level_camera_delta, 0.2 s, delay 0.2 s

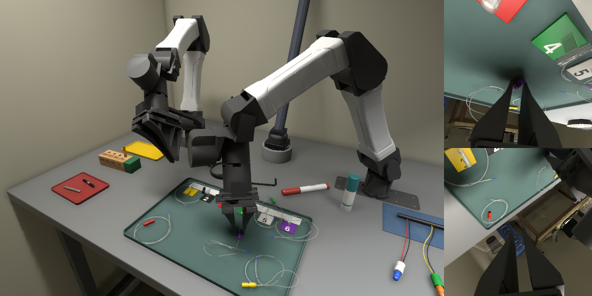R -117 293 525, 13 67 -74, 77 -53 -35, 13. L 34 408 408, 5 88 -48, 100 -5 1, 15. Camera 422, 0 46 89, 100 1 0

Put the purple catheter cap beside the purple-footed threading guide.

R500500500500500500500 L495500498500500503491
